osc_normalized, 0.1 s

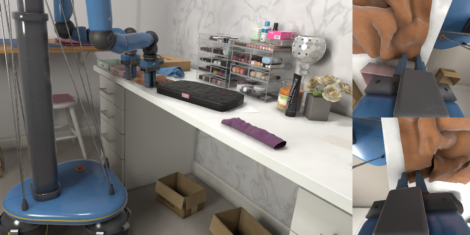R 396 -53 765, 4 1 -100, 95 31 4, 24. L 377 139 765, 3 0 -100, -100 0 -3, 24. Base. Camera -310 -1421 1126, 51 80 -32, 85 -52 6

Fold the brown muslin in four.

[0.000, 0.000, -0.006, 0.000, 0.000, 0.000, 0.49, 0.000, 0.000, 0.000, 0.000, 0.000, 0.000, 0.48, 0.000, 0.000, 0.000]
